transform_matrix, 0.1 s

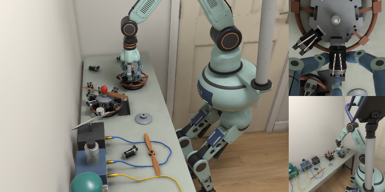R 402 -94 892, 0 0 -100, -58 82 0, 26, tips 0 -20 146, 20 11 146, -17 10 145. Base. Camera 762 1075 1618, -28 -77 -57, -94 35 0
matrix: -0.817 -0.576 -0.005 0.402 -0.576 0.817 0.000 -0.094 0.004 0.003 -1.000 0.892; gripper: 0.026; thumb: 0.000 -0.020 0.146; index: 0.020 0.011 0.146; middle: -0.017 0.010 0.145
base: 0.000 0.000 0.000

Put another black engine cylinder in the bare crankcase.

matrix: -0.818 -0.576 -0.005 0.403 -0.576 0.818 -0.001 -0.094 0.005 0.002 -1.000 0.890; gripper: 0.010; thumb: 0.000 -0.011 0.142; index: 0.011 0.002 0.141; middle: -0.012 0.005 0.142
